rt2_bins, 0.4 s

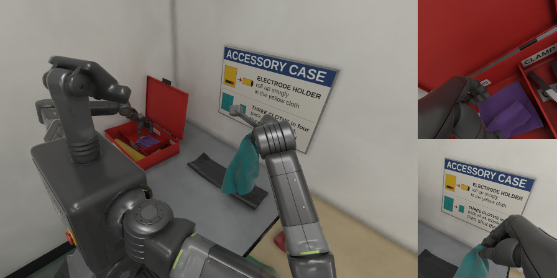R 411 -231 1223, 29 50 -82, 92 7 37, 0, tips 15 45 125, 21 54 127, 4 49 126, -13 47 122, -28 49 109. L 447 484 895, -4 -1 -100, -99 -14 4, 61, tips 15 -9 124, 21 -84 125, 4 -85 125, -13 -85 122, -27 -87 109. Base. Camera -92 -469 1559, 64 54 -55, 67 -74 5

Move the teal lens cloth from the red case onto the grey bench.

0 128 128 128 128 128 128 255 128 128 128 128 128 128 128 128 128 128 128 128 128 128 128 129 127 126 129 129 131 106 128 123 128 128 130 128 128 129 128 128 131 128 128 131 128 128 128 128
